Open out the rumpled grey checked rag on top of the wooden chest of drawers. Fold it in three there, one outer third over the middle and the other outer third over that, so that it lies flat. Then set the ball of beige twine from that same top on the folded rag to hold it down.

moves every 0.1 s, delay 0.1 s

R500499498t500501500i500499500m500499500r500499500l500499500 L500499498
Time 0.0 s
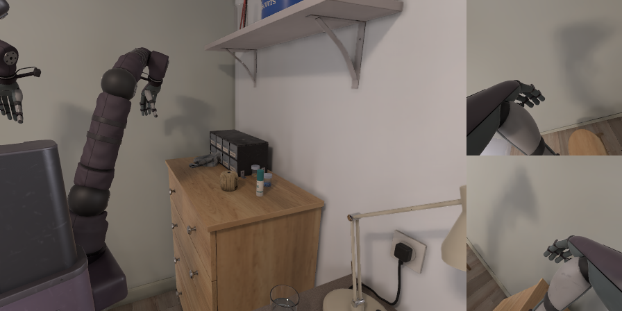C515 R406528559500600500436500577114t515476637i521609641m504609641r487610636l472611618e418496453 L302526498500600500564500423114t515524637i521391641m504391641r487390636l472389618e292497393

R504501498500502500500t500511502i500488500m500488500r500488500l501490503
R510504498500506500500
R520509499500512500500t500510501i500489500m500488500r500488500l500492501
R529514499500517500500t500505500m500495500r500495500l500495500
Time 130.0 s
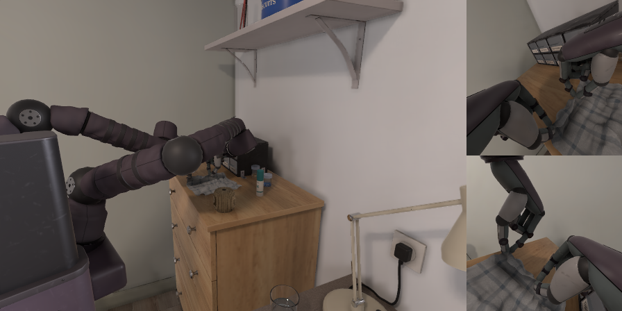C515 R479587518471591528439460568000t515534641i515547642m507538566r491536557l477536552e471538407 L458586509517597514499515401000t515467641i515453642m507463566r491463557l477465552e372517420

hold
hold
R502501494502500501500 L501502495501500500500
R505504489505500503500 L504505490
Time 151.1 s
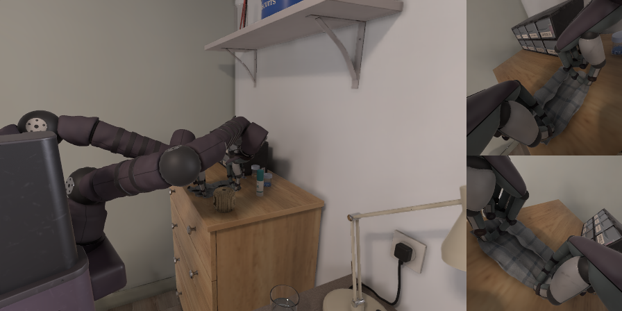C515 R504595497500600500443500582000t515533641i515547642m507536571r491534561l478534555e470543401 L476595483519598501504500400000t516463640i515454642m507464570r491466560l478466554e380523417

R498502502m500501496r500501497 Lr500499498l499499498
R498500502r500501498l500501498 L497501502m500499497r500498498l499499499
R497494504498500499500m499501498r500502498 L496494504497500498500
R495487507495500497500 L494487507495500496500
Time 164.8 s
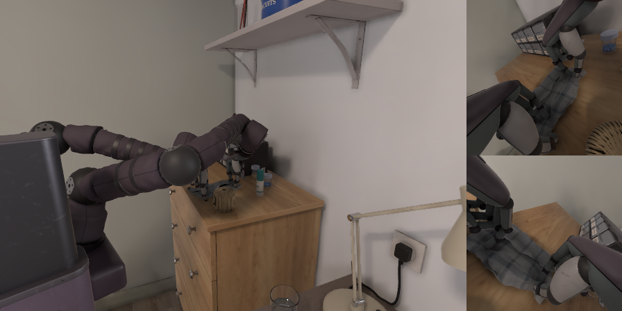C515 R504592499499600502443498582000t515533641i515547642m507537566r491537557l477535552e470543402 L478595478515599505503504400016t515481639i516435641m507465580r491467570l478468562e377532428

Lt500496501i500505500
Lt500495500
L498503501t500495500i500505500
L498503502t500494499i499505500
L498503504500500500500t500494500i499505500
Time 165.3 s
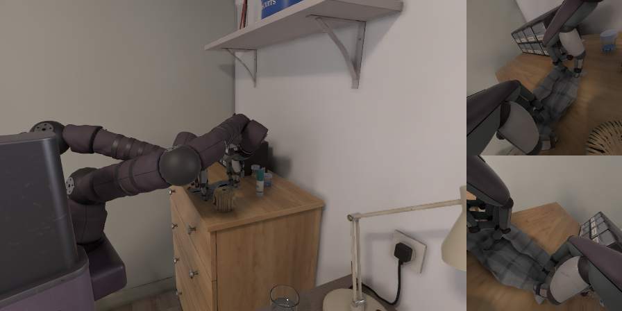C515 R504592499499600502443498582000t515533641i515547642m507537566r491537557l477535552e470543402 L478595477515599505503504400011t515478640i516441641m507465580r491467570l478468562e376531428

L498503504i500505500
L498503504499500500500t500495500i500506500
L498503504t500494500i500506500
L498503504t500493500i500506500
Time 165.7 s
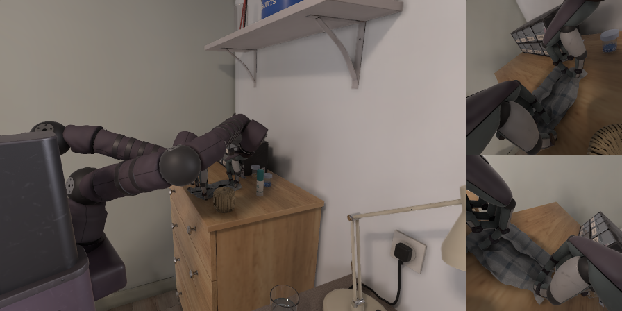C515 R504592499499600502443498582000t515533641i515547642m507537566r491537557l477535552e470543402 L478595478515599504503504400004t515475640i515447641m507465580r491467570l478468562e377532428

L498503504i500506499
L498503504t499493499i500506499
Lt499492499i500506500
L497503503
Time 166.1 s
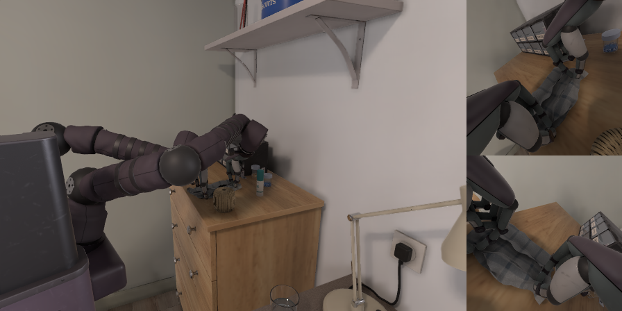C515 R504592499499600502443498582000t515533641i515547642m507537566r491537557l477535552e470543402 L478595479515599503503503400000t515470640i515454640m507465580r491467570l478468562e377532428

Lt500493499i501504500
L497502502t500492499
R498499501498500499500 L497499503498500499500t500491498i501507497m500500499
R498499501497500499500 L497496503497500498500t500485496i502513494m500500496r500500497l500499497
R498498502495500498500 L496492505496500497500t501480493i503519490r500500496
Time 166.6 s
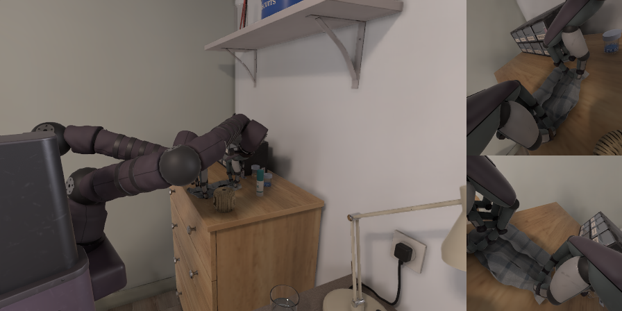C515 R504592499499600502443498582000t515533641i515547642m507537566r491537557l477535552e470542402 L478595479515599503503503400000t516469641i516456642m507465580r491467570l478468562e377532429

R497498502495500498500 L496489505495500497500m500500496l500500497
L496490504496500497500t501487496i502512495m500500496r500499496l500499497
Lt501489497i501510495m500500496l500499497
Lt501487496i501512494m500500496r500499497l500499497
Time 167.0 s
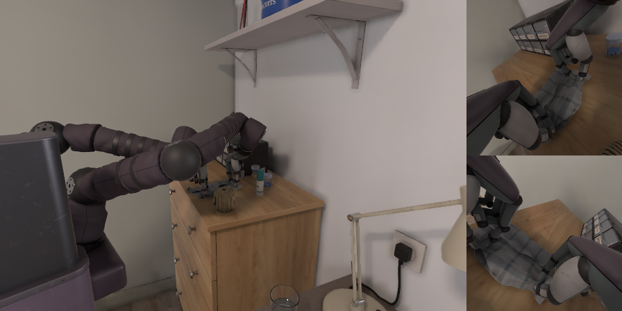C515 R504592499501600497443503582000t515533641i515547642m507537566r491537557l477535552e470540404 L477593481518598498503498400000t515466640i517458641m507465575r491467565l478467558e375532430

Lt501485495i501515492m500500496r500499497l500499497
R499499500 Lt502484495i501516492m500500496r500499497l500499497
Lt502482494i502517491m500499496r500499497l500499497
Lt501493498i500502497m500499499r500499499l499500500
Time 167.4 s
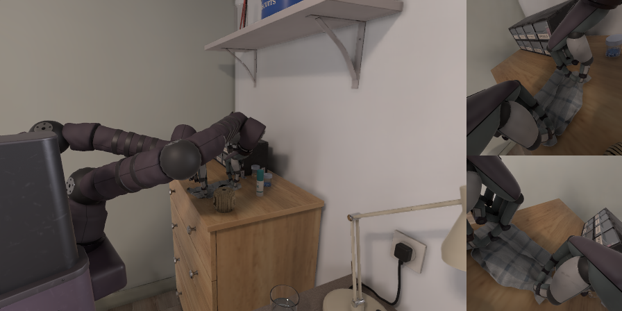C515 R504592499501600497443504582000t515533641i515547642m507537566r491537557l477535552e470540404 L477592481519598498503497400000t514466640i515457641m507465569r491466561l478466554e374532430

Lt501496499i500499499m500500503r500500502l500501503
Lt501497499i500499499m500501506r500502505l500502505
L498500500t501496498i501503498
Lr500501502l500500501
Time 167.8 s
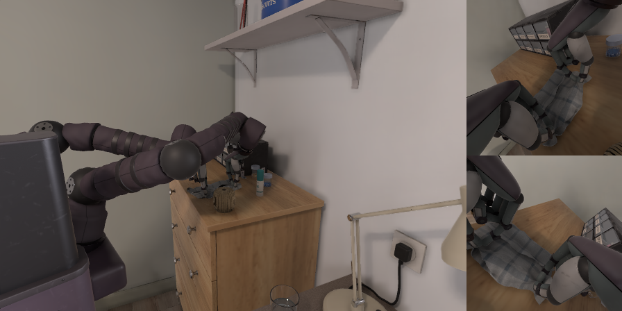C515 R504592499501600497443504582000t515533641i515547642m507537566r491537557l477535552e470540404 L477592481519598498503497400000t514466640i515454641m507464571r491466562l477467556e374532430

Lm499500500
Lt501496499m500500499r500499499
Li500503499
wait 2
L498496500t501498499i501501499
L497493499501500501500t501506500i500492500m499500503r500501503l500501502
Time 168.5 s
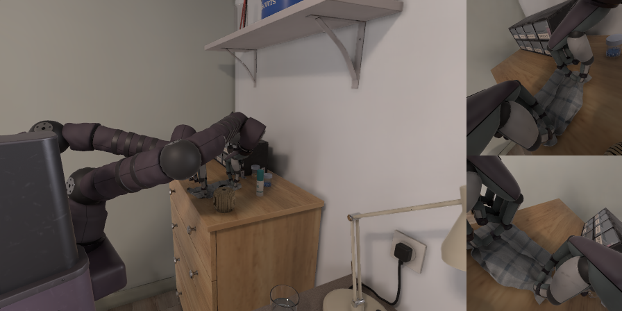C515 R504592499501600497443504582000t515533641i515547642m507537566r491537557l477535552e470540404 L477592481519598498503497400000t514466639i515454641m507465572r491466564l477467557e374532430

L495490498502500501500t501514500i500483500r500502506l500502505
L494490497503500502500t500516501i499481501
L492491496504500502500m500500503r500501504
L492492496504500502500t500504500m500500505l500500501
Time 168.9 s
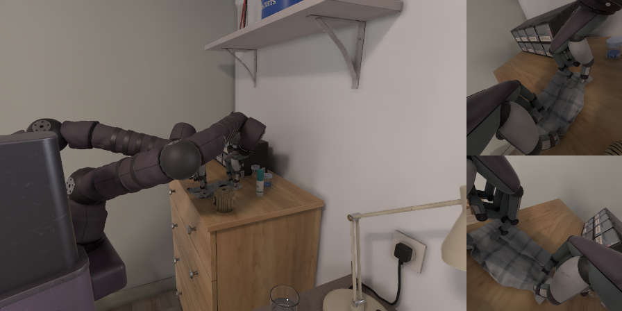C515 R504592499501600497443504582000t515533641i515547642m507537566r491537557l477535552e470540404 L476590480518598500503499400014t515480639i515437641m506465575r491468569l477469562e374530430

L493494497i500499500
L495497499502500501500i500501500m500500502
hold
hold
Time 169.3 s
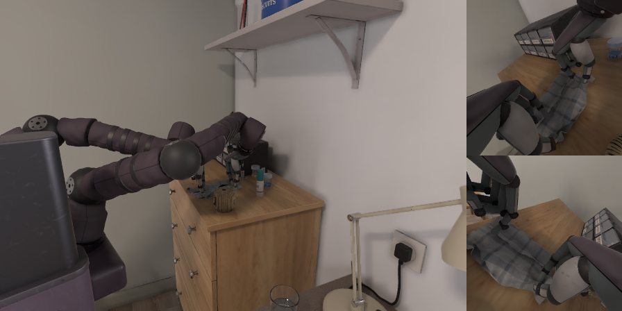C515 R504592499501600497443504582000t515533641i515547642m507537566r491537557l477535552e470540404 L475588480516599503503502400017t515481639i515434641m506465580r491468570l477469562e373528429

Lt500499500
hold
Lt500496500i500506499
R498499499502500500500 L499501498499501501500t500496500
R499499499503500501500 L500502496499502502500t500496500i500506499
R499499498505500502500 L501504495498503503500t500496500i500505500
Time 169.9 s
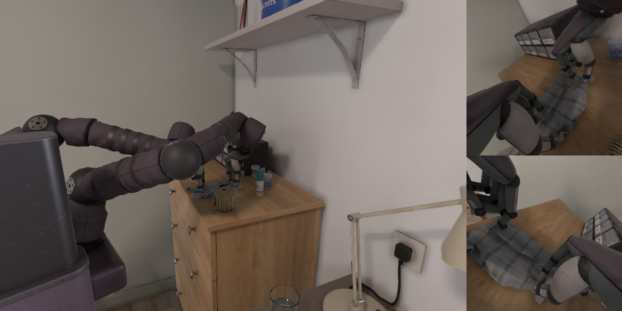C515 R504592499501600497443503582000t515533641i515547642m507537566r491537557l477535552e470540404 L474588480516599503503503400011t515478639i515439640m506465580r491468570l477469562e373527429

R500500498505500502500 L502504494498504504500
R500500498505500502500 L502504495498504504500t500497500i500504500
R499500498505500502500 L502504494498504504500t500497500i500505500
R499499499505500502500 L501505495498503503500t500496500i500505500
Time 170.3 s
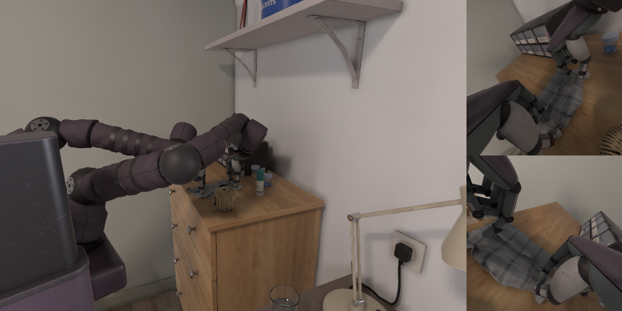C515 R504592499499600502443498582000t515533641i515547642m507537566r491537557l477535552e470542402 L475589478512599501499501400005t515474639i515443641m507465580r491468570l477469562e375529428

R499499499505500502500 L500505495499503503500i500505500
L500506495499503502500t500496500i500505500
R499499499503500501500e500500499 L499506495499502502500t500496500i500505500
Re499494501 L499506496t500496500i500505500
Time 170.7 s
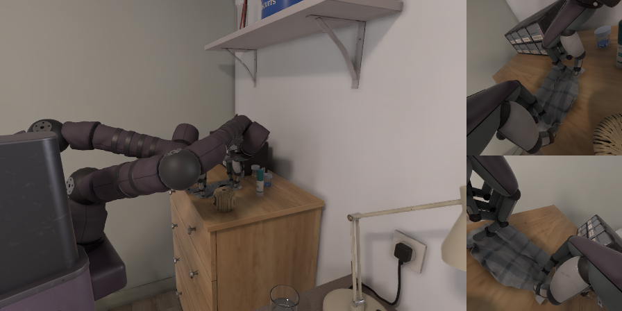C515 R504592498497600507443492582000t515533641i515547642m507537566r491537557l477535552e470545400 L476591476508600499495499400000t516471639i515449641m507465580r491468570l477469562e376530428

Re498490502 L498506497t500496500
L497507497t500496500
L497506497t499496500e499504504
L496504497t499495500i500505500
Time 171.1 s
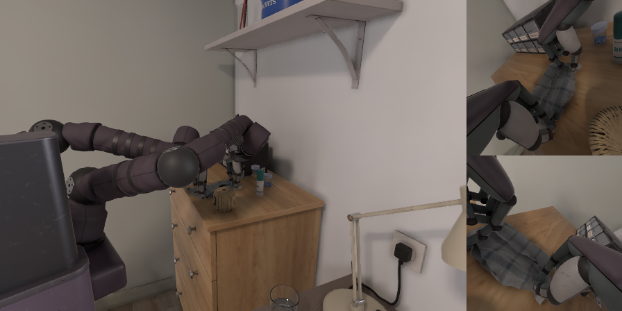C515 R504592498497600509443491582000t515533641i515547642m507537566r491537557l477535552e470543400 L476594475507600498494498400000t516466640i515453641m507465580r491468570l477469562e376531428

L496502496t499495500
L495500495t500494500
L494500494t500493499
L494500494t500494498i501507497r500500499
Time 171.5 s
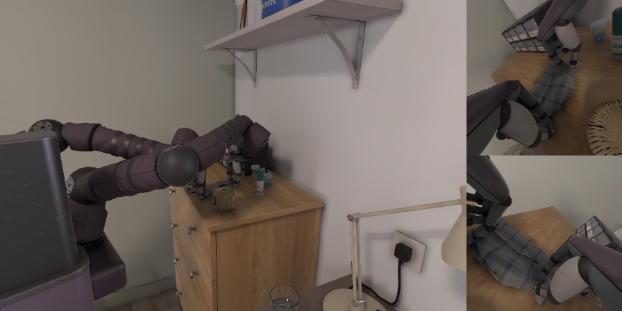C515 R504592498497600509443491582000t515533641i515547642m507537566r491537557l477535552e469542399 L475594474507600498495498400000t515465641i515454643m507465580r491468570l477469562e375530429

L493501494t501489496i502513494m500500498r500499497l500499498
L494500494t502484494i504518491m500500496r500500496l500499497
L494500495t502481493i504520490m500500496r500500496
L496500496m500500496r500499496l500499497
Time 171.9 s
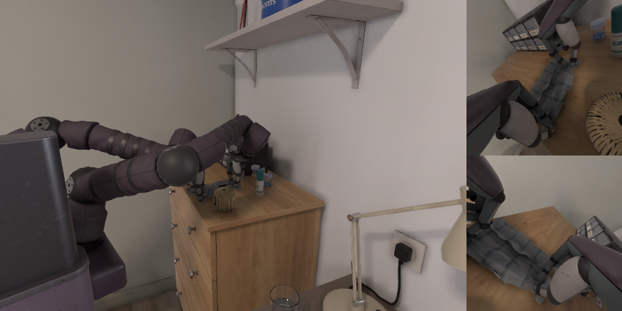C515 R504592498497600509443491582000t515533641i515547642m507537566r491537557l477535552e469542400 L473595472507600498495498400000t515464640i517455642m507465578r491468568l477468561e373528429

Lm500500496r500499496l500499497
Lm500500496r500499497l500499497
Lm500500496r500499497l500499497
Lm500500496r500499497l500499497
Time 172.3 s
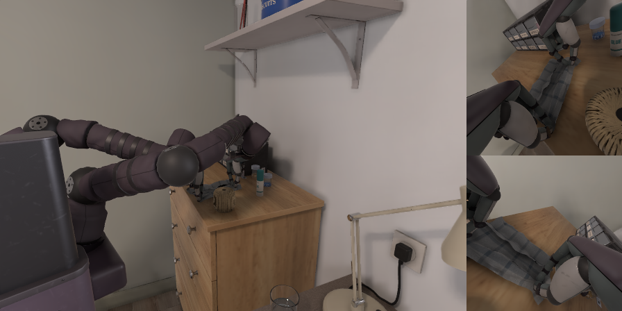C515 R504592498497600509443491582000t515533641i515547642m507537566r491537557l477535552e469542400 L473595471507600498495498400000t512463640i515455642m507465573r491467563l477467557e373528429

Lm500500496r500499497l500499497
Lm500499496r500499497l500499497
Lr500499498
Lm500499498r500498498
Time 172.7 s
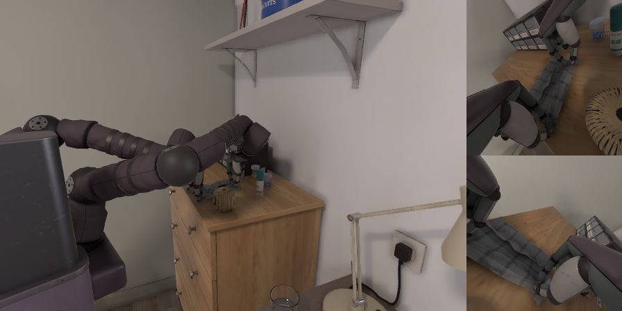C515 R504592498497600509443491582000t515533641i515547642m507537566r491537557l477535552e469542399 L473595471507600498495498400000t512463640i515455642m507464569r491466560l477465554e373528429

Lm500499498
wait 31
L498496501t505483494i504518490m500500501r500500501
L499492503t504493497i502507495m500502503r500502504l500501503
L500489505501499500500t503508499i500491498m500501505r500504508l500503508
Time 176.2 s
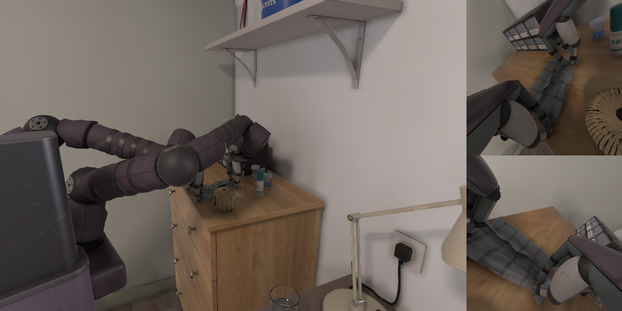C515 R504592498497600509443491582000t515533641i515547642m507537566r491537557l477535552e469542400 L473595471507600498495498400000t512463640i515455642m507462565r491463557l477465552e373528429

L501489507501498500500t503515500i499482499m500502508r500502507l500502508
L502492508501497500500t502515501i499483500r500501507l500501506
L503495510501497500500r500501506l500501504
L504497511502496500500m500500503
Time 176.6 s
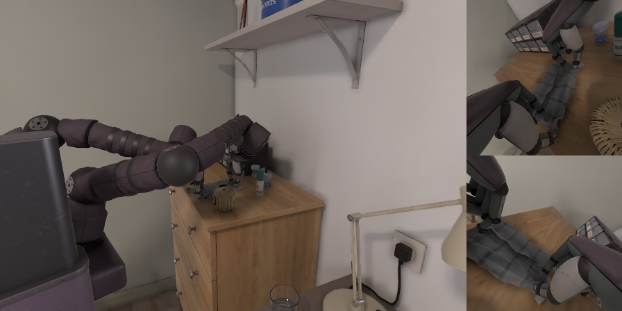C515 R504592498497600509443491582000t515533641i515547642m507537566r491537557l477535552e469542400 L473592473507600499496499400009t515476640i515440640m507465574r491466566l477467560e374528428

L504499512502496500500m500500505
L504501511502496499500
L504504509502496499500
L502506507
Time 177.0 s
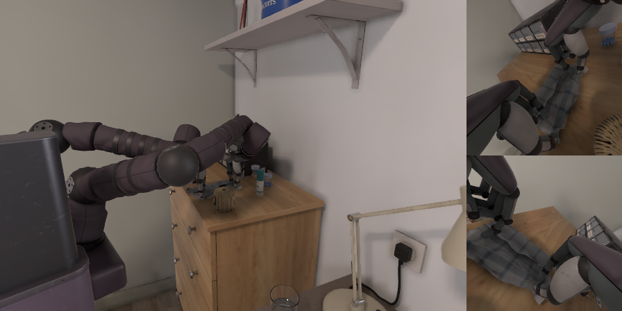C515 R504592498497600509443491582000t515533641i515547642m507537566r491537557l477535552e469542399 L475591477507600501500501400014t515480640i515437641m507465579r491468570l477469563e378531427

L501508504
L499508502
L499508501
hold
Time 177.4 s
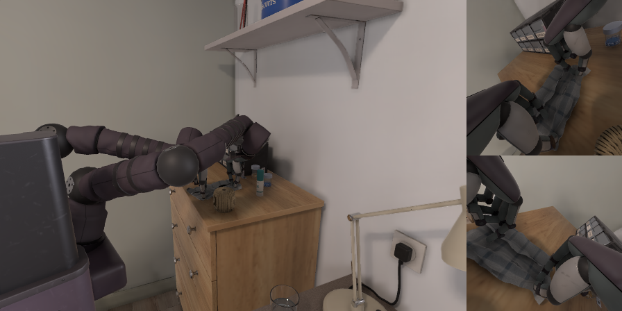C515 R504592498497600509443491582000t515533641i515547642m507537566r491537557l477535552e469542399 L476594479507600502503502400014t515480640i515436641m507465579r491468570l477469563e379533426

L498503500
hold
hold
Lt500500499
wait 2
L499497500
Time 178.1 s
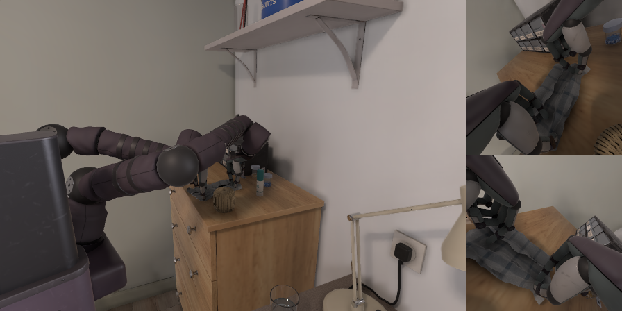C515 R504592498497600509443491582000t515533641i515547642m507537566r491537557l477535552e469542400 L476595479507600502503502400014t515480639i515436641m507465579r491468570l477469563e379534427

L499494499
L499494498501500500500t500500501
L500495496
L499500496
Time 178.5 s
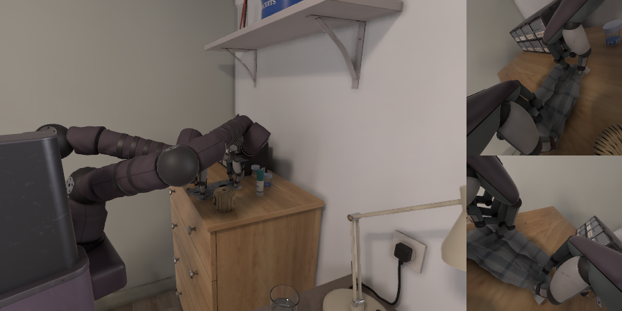C515 R504592498497600509443491582000t515533641i515547642m507537566r491537557l477535552e469542400 L476594478507600502503502400014t515480639i515436641m507465579r491468570l477469563e380533426

L499503497501500500500
L498504499
L498504500
hold
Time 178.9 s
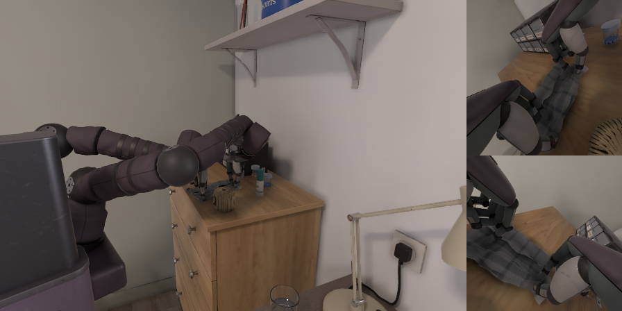C515 R504592498497600509443491582000t515533641i515547642m507537566r491537557l477535552e469542399 L477595477507600503503503400014t515480640i515436641m507465579r491468570l477469563e380533426

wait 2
Lt500494500i500505500
L499503501
Li500505500
L498503501t500495500i500505500
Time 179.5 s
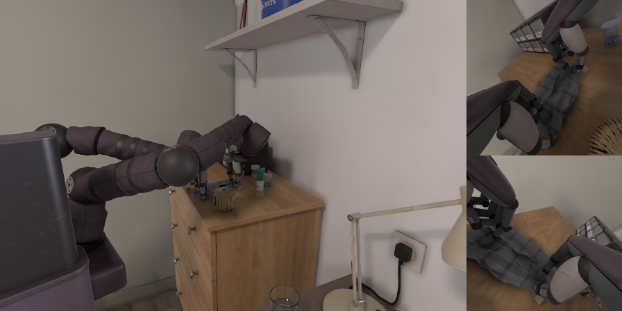C515 R504592498497600509443491582000t515533641i515547642m507537566r491537557l477535552e469542400 L477595477507600503503503400008t515476640i515440641m507465579r491468570l477469563e380533426

R498499501499500500500 L498503502t500495500i500505500
L497503502i500506500
R498499501498500499500 L497503503t500495500i500506500
R499499501498500499500 L497503503t500495500i500506500
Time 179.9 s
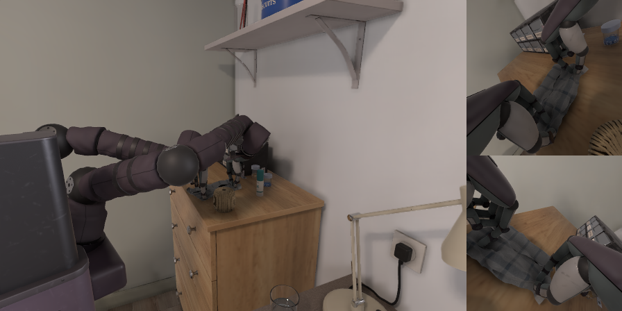C515 R504592498497600508443491582000t515533641i515547642m507537566r491537557l477535552e470542400 L477595478507600503503503400001t515471640i515446641m507465579r491468570l477469563e380533426

R499499501498500499500 Lt500495500i500506500
R498499501498500499500 Lt500495500i501506500
R498499501498500499500 L497503502t500495500i501506500
R498499500498500499500 Lt500495500i501506500
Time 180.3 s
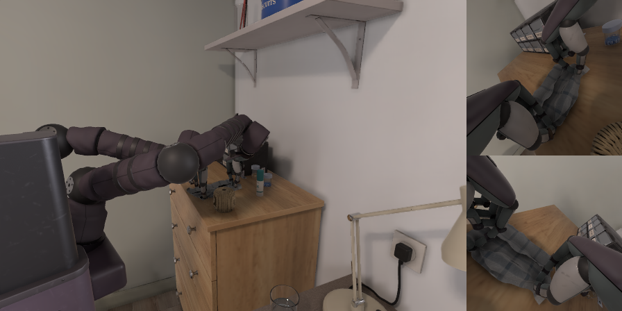C515 R504592499498600506443494582000t515533641i515547642m507537566r491537557l477535552e470541401 L476595478507600503503503400000t515467640i515453641m507465579r491468570l477469563e380533426

R498499500498500499500 Lt500496499i500505498
R498499501498500499500 L498503501t500488497i501512495m500500498r500500498l500499498
R498499501497500499500 L497499501499500499500t501482494i503518491m500500496r500500496l500500497
R498499502496500498500 L497495502497500498500t502480493i504520490l500500497
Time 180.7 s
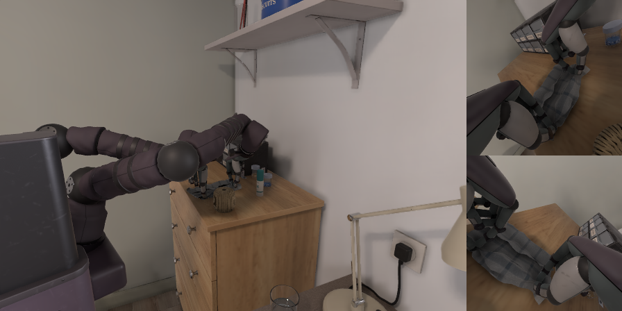C515 R504592498498600504443496582000t515533641i515547642m507537566r491537557l477535552e469540401 L476595479508600504503503400000t515467641i515454642m507465579r491468570l477468562e380533426

R498499502495500498500 L496491504496500497500m500500496r500500496l500499497
R498498502495500497500 L495488506495500497500m500500496r500499496l500499497
L496489505496500497500m500500496l500499497
Lm500500496r500499497l500499497
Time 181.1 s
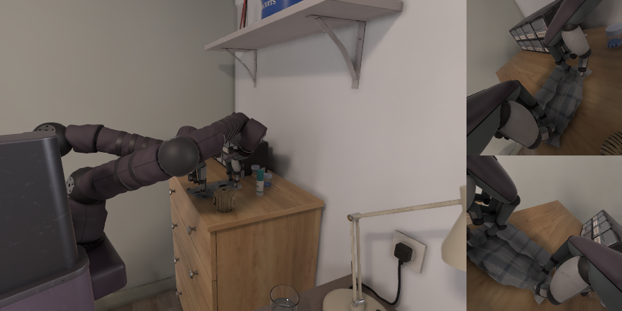C515 R504592499501600499443501582000t515533641i515547642m507537566r491537557l477535552e469537404 L476593480510599499503499400000t516464640i515456641m507464573r491467564l477467558e378532427

Lm500500496r500499497l500499497
Lm500500496r500499497l500499497
L498499500t499492498i501505496m500499497r500499498l500499498
Lm500500501r500499501l500500501
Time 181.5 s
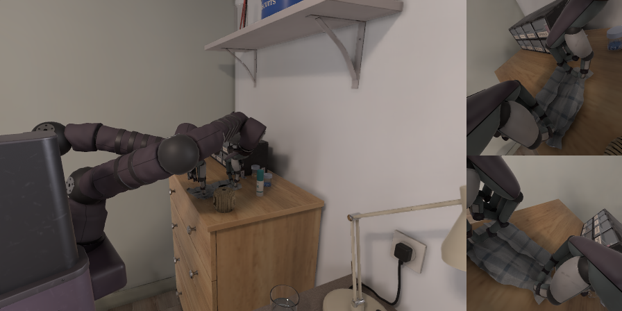C515 R504592499502600498443503582000t515533641i515547642m507537566r491537557l477535552e469536404 L476592480511599498503497400000t516465640i515456641m507464568r491466560l477466554e377532428

Lt500490497i502508495m499500503r500500502l500501502
Lt501486496i503514494m499500500r500499499l500499500
Lt500495499i501506498m500499496r500499497l500499497e504500495
Lt500497499i500504498m500499498r500499498l500499499e506496491
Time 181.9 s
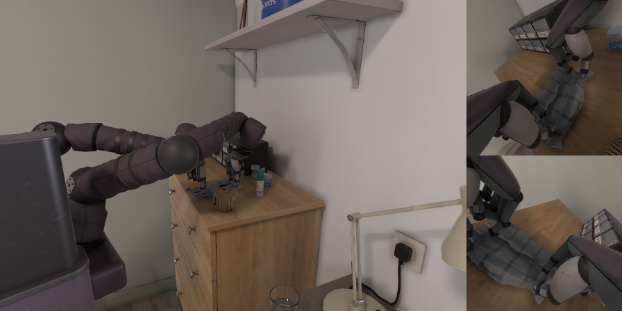C515 R504592499502600498443503582000t515533641i515547642m507537566r491537557l477535552e469536404 L475592480511599498503497400000t516463640i516453641m507464569r491465560l477466554e377532428

Lt500498499i500503498m500500502r500501502l500501501e508493486
Lm500501505r500502504l500502504e510491483
Lt500497498i501504498m500500502e510492482
R499500499502500502500 L498497500t500501499i500500499m500500503r500501503l500501503
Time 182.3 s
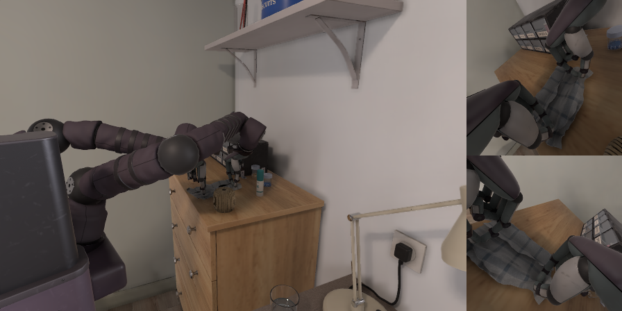C515 R504592499502600498443503582000t515533641i515547642m507537566r491537557l477535552e469536404 L476592480511599498503497400000t516464639i516452641m507464571r491466562l477467556e379530424

R499500499504500505500 L499495500500500501500t499510500i499490500m500499504r500501505l500501504
R500500498506500508500 L501494501501501502500t499517500i499482500m500501509r500501507l500501505
R501500498506500509500 L503495500502503504500t500517500i500482500r500501506l500501505
R501500498506500508500 L504499501503504505500t500510500i500489500
